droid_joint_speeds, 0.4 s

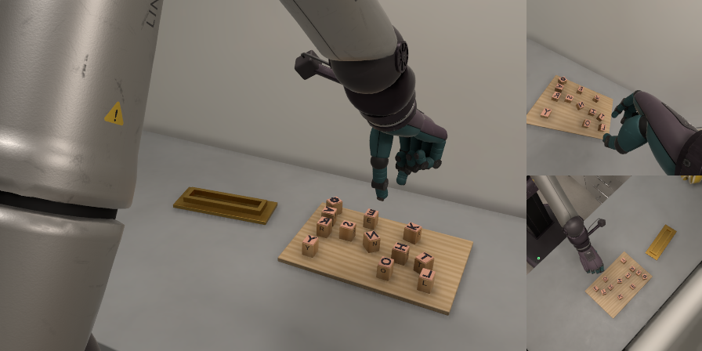R joints 0 34 -10 100 -2 11 13, 615 -81 199, -1 1 -100, 95 -30 -1, 21, tips 15 21 124, 16 71 125, 6 44 74, -10 40 66, -22 39 60. Torso joints 741. Base. Camera -42 -206 589, 78 38 -50, 43 -90 -2

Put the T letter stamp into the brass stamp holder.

[-0.02, 0.66, -0.17, -0.49, 0.14, -0.10, 0.20, 0.98, 0.001, 0.021, -0.004, 0.002, -0.013, -0.003, 0.001, 0.000, -0.005, 0.000, 0.000, -0.006, 0.001, 0.001, -0.002, 0.000, 0.000, 0.000, 0.000]
